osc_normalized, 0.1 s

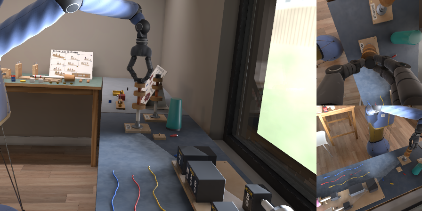R 869 -57 281, 1 0 -100, 96 -28 1, 19, tips 0 -22 175, 15 20 177, -15 20 177. Base. Camera 684 -1747 529, 17 96 -22, 99 -15 7

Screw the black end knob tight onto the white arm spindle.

[0.001, 0.003, 0.001, 0.002, -0.001, -0.052, 0.94, 0.000, 0.000, 0.000, 0.000, 0.000, 0.000, 0.000, 0.000, 0.000, 0.000, 0.000, 0.000]
